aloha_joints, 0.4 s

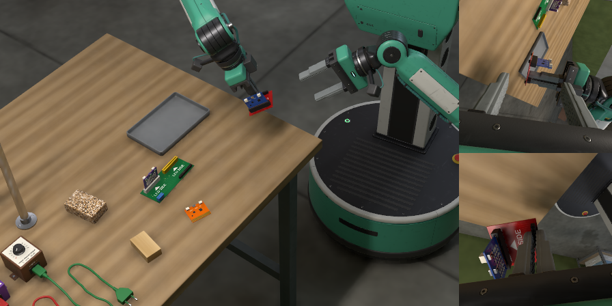R joints 99 49 -93 97 -59 85 -74, 568 -204 129, -21 38 -90, -86 -50 -1, 4. L joints 62 24 -50 121 -124 69 -68, 550 -56 201, 44 -75 -49, 26 -42 87, 68. Torso joints 494. Camera 1812 535 1427, -58 -39 -72, -50 86 -6
[1.084, 0.419, -0.867, 2.110, -2.156, 1.210, -1.191, 0.62, 1.729, 0.861, -1.623, 1.685, -1.034, 1.486, -1.284, 0.04, 0.494]

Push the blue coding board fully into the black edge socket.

[1.094, 0.446, -0.844, 2.140, -2.120, 1.228, -1.183, 0.62, 1.763, 0.940, -1.672, 1.602, -1.174, 1.581, -1.431, 0.00, 0.494]
